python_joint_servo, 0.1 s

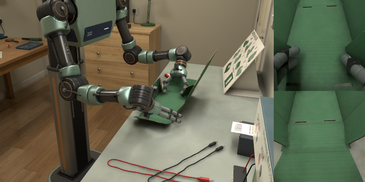R joints 21 13 81 61 -103 5, 512 -154 34, -5 74 -67, 100 7 0, 126, tips 0 -102 126, 12 101 129, -12 101 130. L joints 9 11 95 59 -94 9, 482 123 21, 9 -74 -66, -100 -4 -9, 76, tips 0 49 145, 12 -43 147, -12 -46 146. Torso joints 732. Base. Camera 924 -1102 601, -43 81 -41, 88 47 0
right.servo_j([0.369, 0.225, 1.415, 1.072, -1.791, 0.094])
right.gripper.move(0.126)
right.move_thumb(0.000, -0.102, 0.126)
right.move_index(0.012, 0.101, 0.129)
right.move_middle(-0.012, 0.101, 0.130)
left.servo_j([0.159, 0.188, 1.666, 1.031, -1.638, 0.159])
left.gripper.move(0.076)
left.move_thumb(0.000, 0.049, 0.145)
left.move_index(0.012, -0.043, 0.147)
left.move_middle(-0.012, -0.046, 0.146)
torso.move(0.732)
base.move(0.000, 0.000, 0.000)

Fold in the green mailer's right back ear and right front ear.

right.servo_j([0.362, 0.165, 1.421, 1.013, -1.782, 0.099])
right.move_thumb(0.000, -0.102, 0.125)
right.move_index(0.012, 0.102, 0.128)
right.move_middle(-0.012, 0.102, 0.128)
left.servo_j([0.146, 0.178, 1.652, 1.005, -1.610, 0.132])
left.gripper.move(0.073)
left.move_thumb(0.000, 0.045, 0.146)
left.move_index(0.012, -0.045, 0.147)
left.move_middle(-0.012, -0.045, 0.147)
torso.move(0.731)
